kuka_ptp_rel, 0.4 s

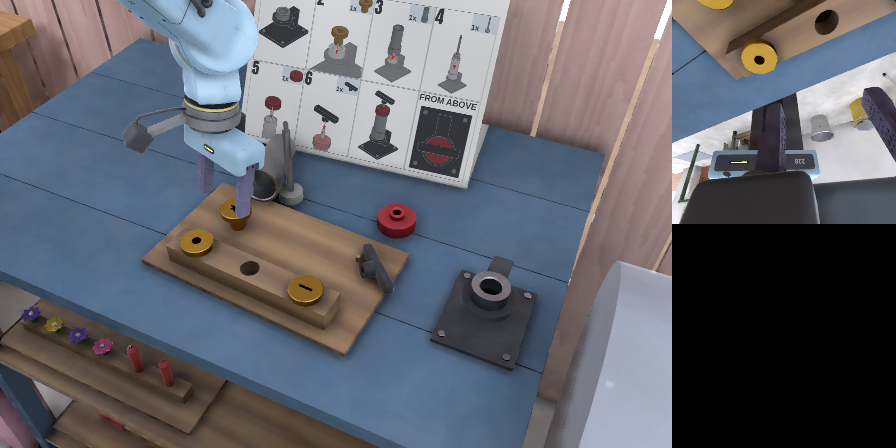R joints -1 40 8 102 -25 59 -20, 539 41 962, -20 -7 -98, 31 -95 0, 59. Torso joints 584. Camera 385 -581 1483, 34 63 -69, 87 -48 -1

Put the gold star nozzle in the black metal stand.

PTP_REL {A1 -8.24, A2 12.21, A3 0.06, A4 -14.98, A5 -3.36, A6 7.36, A7 0.51}
